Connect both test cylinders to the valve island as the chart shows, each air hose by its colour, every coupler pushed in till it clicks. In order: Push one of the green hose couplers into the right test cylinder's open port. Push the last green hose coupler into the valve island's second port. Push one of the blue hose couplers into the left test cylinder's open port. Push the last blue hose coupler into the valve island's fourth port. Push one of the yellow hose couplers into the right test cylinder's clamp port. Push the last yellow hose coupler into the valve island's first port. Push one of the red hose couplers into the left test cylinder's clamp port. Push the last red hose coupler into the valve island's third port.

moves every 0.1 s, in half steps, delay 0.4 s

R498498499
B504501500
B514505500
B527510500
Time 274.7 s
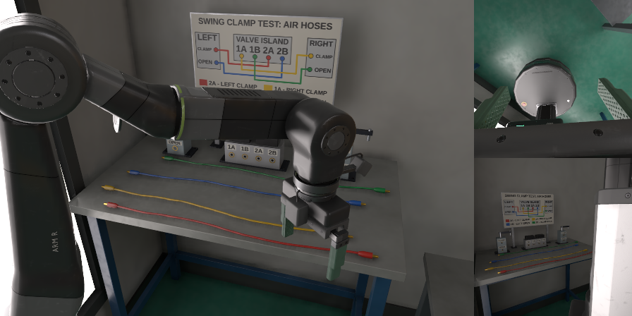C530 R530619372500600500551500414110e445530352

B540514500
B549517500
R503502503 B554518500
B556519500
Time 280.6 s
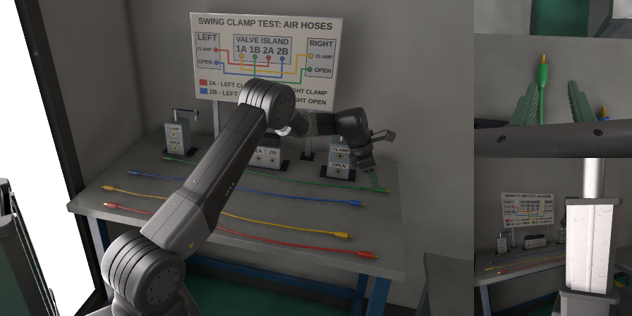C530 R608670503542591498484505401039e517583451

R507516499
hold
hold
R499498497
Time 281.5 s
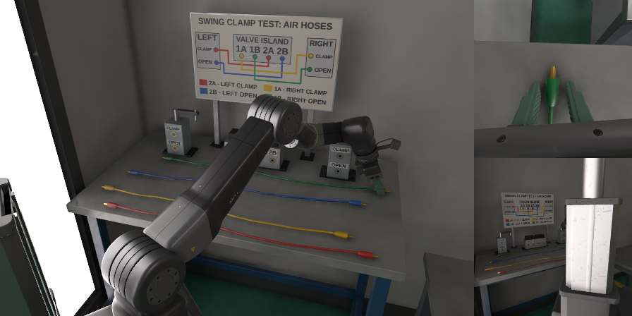C530 R613677505542591497484505401031e520591453

hold
hold
hold
R489490485500496500500
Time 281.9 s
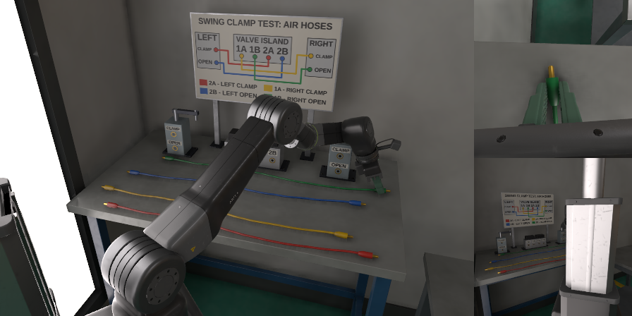C530 R613677505542591498484505401015e520591453

R481480473500492500500
R482474471500484500500
R484480476500476500500
R481482477500470500500
R477480478497468501500
R472480480497466501500
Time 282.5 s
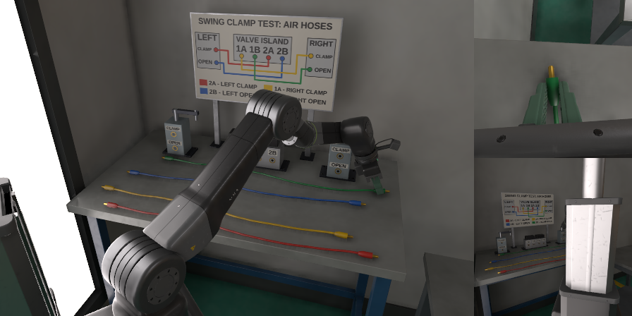C530 R610675501543590499488505401015e518583450

R470484483498464499500
R466486488500462500500
R464488494500462500500
R461490499498464499500
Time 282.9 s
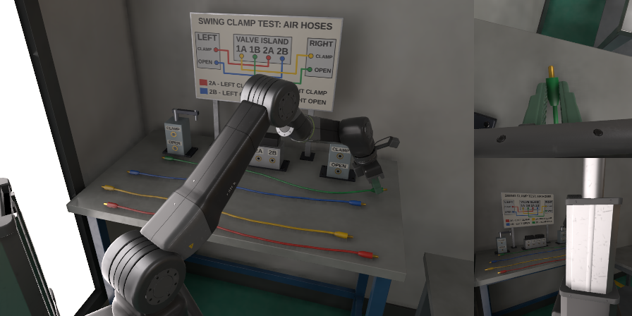C530 R606671497542591508511504401015e515573444

R462492504498464499500
R462494508499464502500
R463498511499462502500
R462500513498462499500
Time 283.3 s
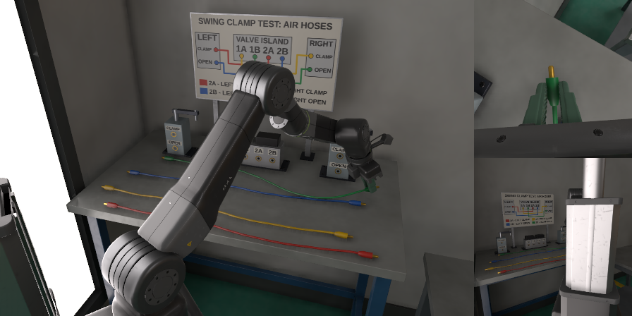C530 R599669495538590519539503408015e512566439

R464500513498464499500
R465500516500464500500
R467500517500462500500
R467500517500462500500
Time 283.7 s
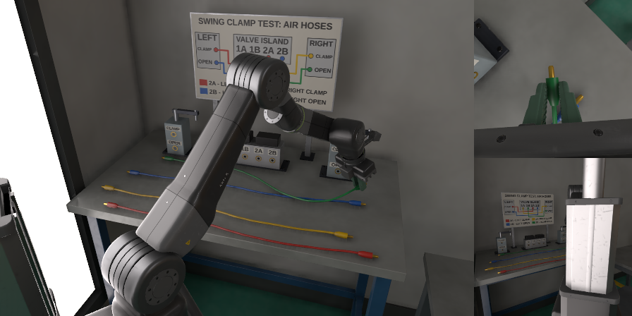C530 R591668497532591528563502422015e509562438

R468500519500464500500
R472502521501466498500
R476502522499468497500
R481502525500476500500
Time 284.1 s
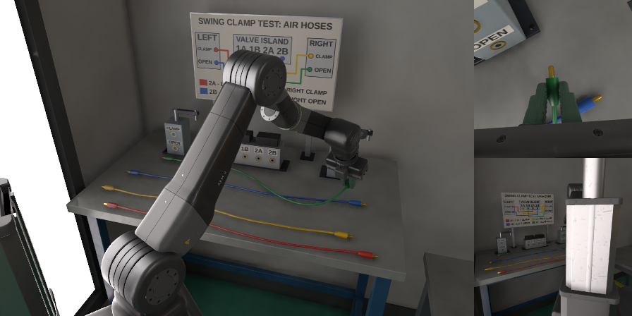C530 R583669501523591535582501443015e508561437

R488502530500482500500
R497502529500490500500
R503500525
R504498512
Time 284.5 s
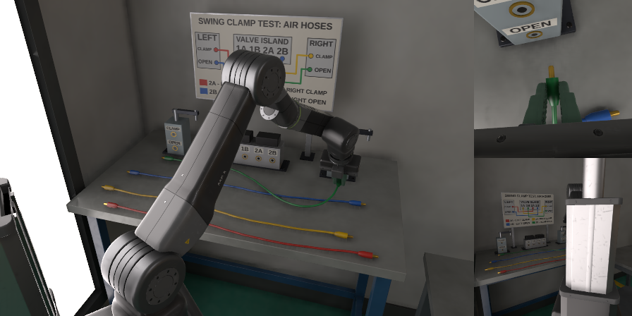C530 R578669507515591539593500464015e508562439

R501498503
hold
R499498497
R501498498
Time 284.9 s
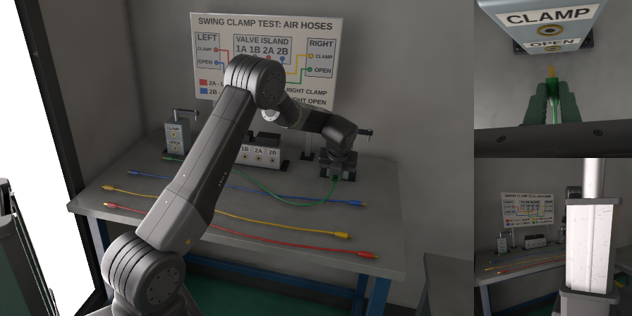C530 R578670513512591540595500470015e509565442

R505498504
R510500508
R508500512
R506498511
R504496512
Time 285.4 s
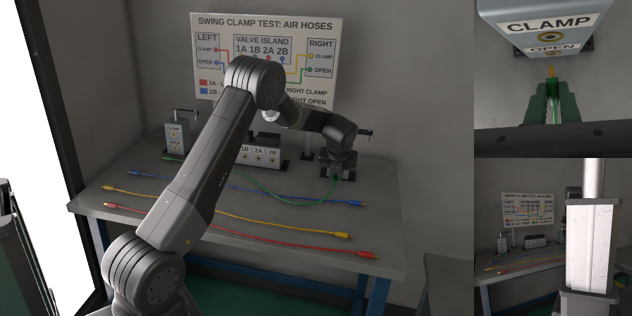C530 R578670513512591540595500470015e509566442

R504498512
R503498514
R503498514
R505498515
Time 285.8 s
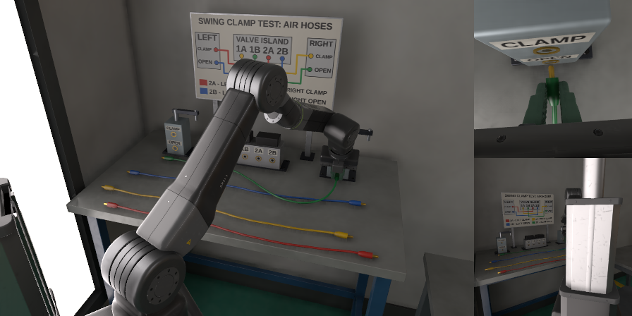C530 R580670516512591540595500470015e510568444

R506498517
R506500517
R506500517
hold
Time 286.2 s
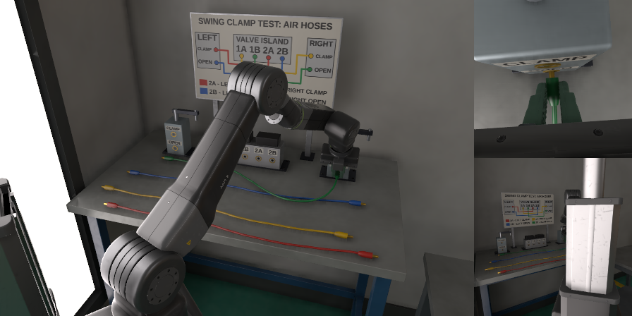C530 R580670519512591540595500470015e510570445

hold
R502500505
R500500500503500497516
hold
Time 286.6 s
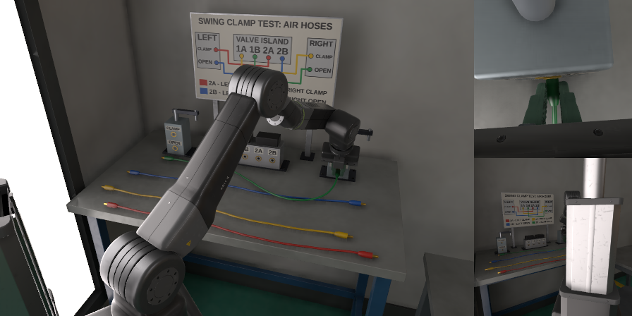C530 R581670520512591539595501470015e511572446

hold
hold
hold
hold
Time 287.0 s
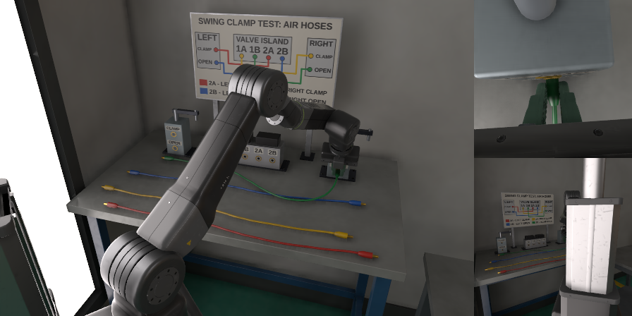C530 R581670520512591540596500470015e511571446

hold
hold
R498498499
hold
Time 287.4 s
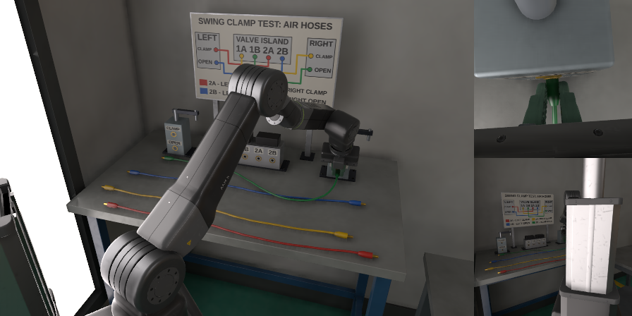C530 R581670520512591540596500470015e510571446

R498494495
R495482485
R491466475
R479452466498494499500
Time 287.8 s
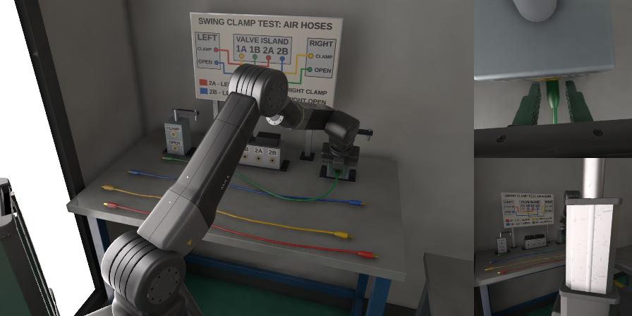C530 R581670520513591540595500470031e510571446

R466446460497488497500
R445446460497480497500
R422450464496472494504
R408460471496468494500
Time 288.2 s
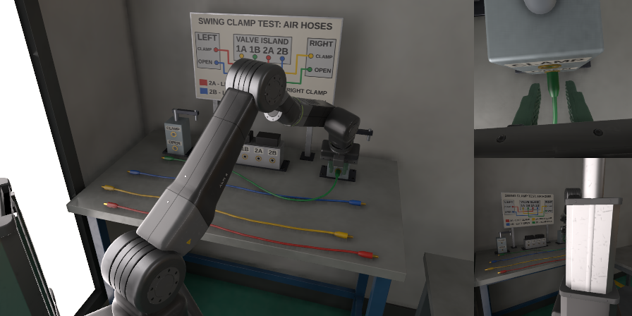C530 R579664516512591540596499472031e508565442

R400468476496468494500
R396476484496468494500
R393482493497468492500
R393488502497468492500
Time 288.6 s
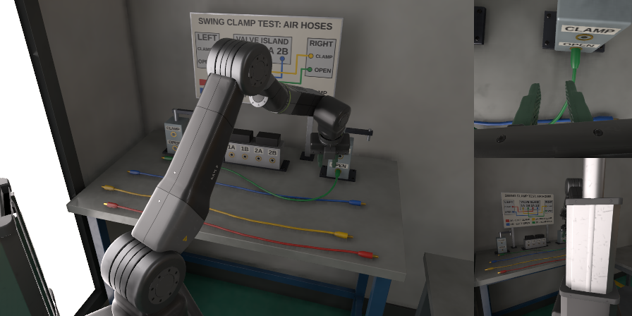C530 R563654509509591540599495491031e497552433

R393490508497468492500
R393492513499468493500
R394494517499468493500
R397498520499468493500
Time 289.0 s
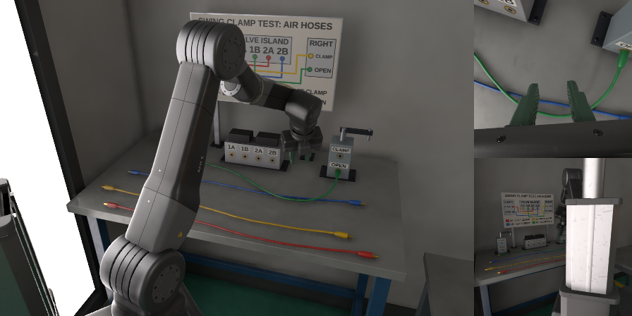C530 R540650507505592539598489515035e485544428

R397500525500468494504
R396502527500468494500
R397502529501470492500
R397502529503470493500
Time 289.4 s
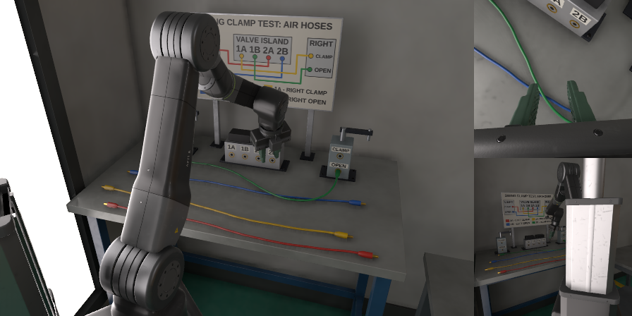C530 R517649511501592539591483538035e474540427

R398502532502468494500
R399502535502468494500
R402504538505468493500
R404506541505468493500
